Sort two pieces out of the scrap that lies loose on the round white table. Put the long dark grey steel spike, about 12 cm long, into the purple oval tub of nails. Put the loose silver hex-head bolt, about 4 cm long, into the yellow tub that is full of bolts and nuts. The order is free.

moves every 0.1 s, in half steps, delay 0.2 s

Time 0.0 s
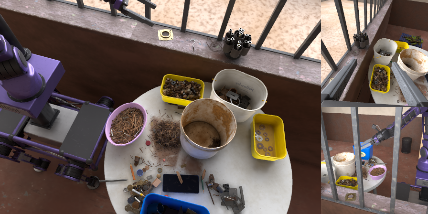C562 R499655425587549495493501400080e377593381

hold
R499508479499500502500
R500522446498502506500
R501534418497502510500
R499540404494502513500
R494544397494502513500e497516433
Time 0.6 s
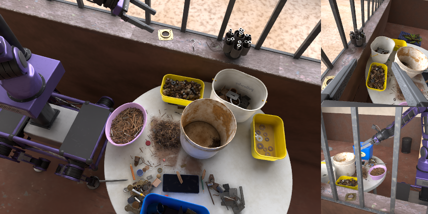C562 R499658417586551493492500400080e378593375

R492546398496502514500e492516438
R487548399496502514500
R486550399498502514500
R483550400498502514500
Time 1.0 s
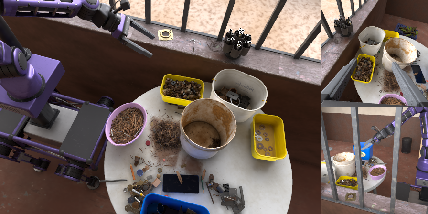C562 R498668396580559491491496400080e378597360

R481552402498502514495
R478554403498500514500
R476554405498500514496
R473556408498500514500
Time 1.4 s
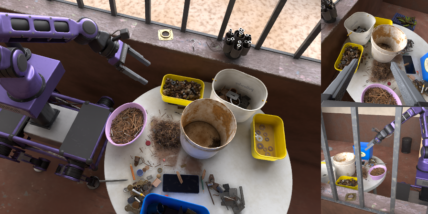C562 R494679374573567489491494401075e374602347

R470558409498498514496
R468558409500498515500
R466558410501498513495
R461560413501498513500e470544449
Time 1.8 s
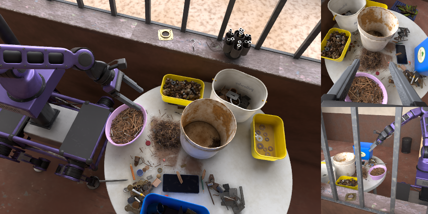C562 R487692353566575490493492401067e369609335

R460562417501498513496e470548449
R458564418501498513500e471550453
R457564420503498513496
R455564422503496513500
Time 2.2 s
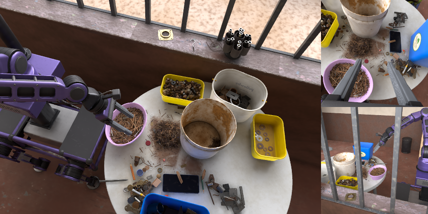C562 R478705335559581492496493400058e363618324

R454566424503496513496
R452568425503496511500
R449568428503496511500
R448570430503496511500e465562470
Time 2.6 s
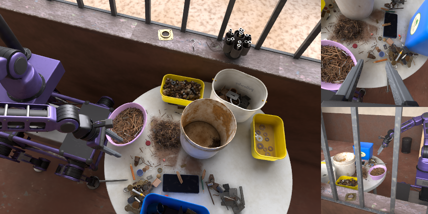C562 R468720318551586495499495400050e356630315

R449570435503494511500
R451564443504494509500
R458552456504496507500
R475534471503498505500
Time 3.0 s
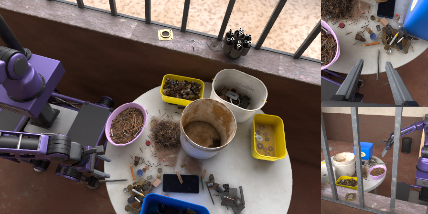C562 R457735303544590500504498400050e348644308

R491514487
hold
hold
R502504501500500500482
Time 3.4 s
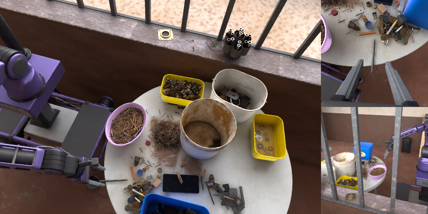C562 R452741298542591502505500400050e345650306

R507524504
R517546507500498500479
R525558509
R526562505e538536483
R524558504e535538485
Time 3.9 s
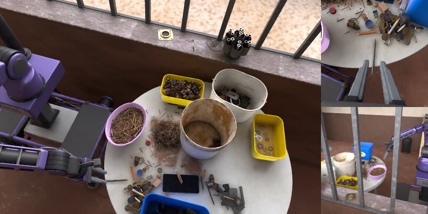C562 R454746299541591503506500400022e348652305

R520548503
R516534502
R510522501
R504510499
